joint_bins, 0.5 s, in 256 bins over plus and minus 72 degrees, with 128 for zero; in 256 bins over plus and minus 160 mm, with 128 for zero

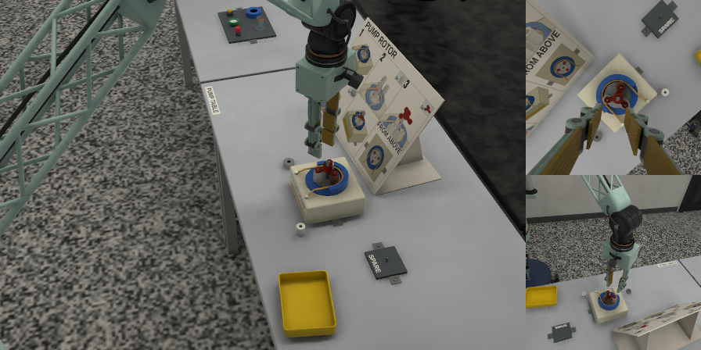R joints -34 54 77 1 49 -95, 807 528 172, 0 1 -100, -78 -62 -1, 44. Torso joints 207. Camera 437 -580 1140, 14 72 -68, 97 -22 -3

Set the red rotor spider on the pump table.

130 131 130 128 123 137 64 128
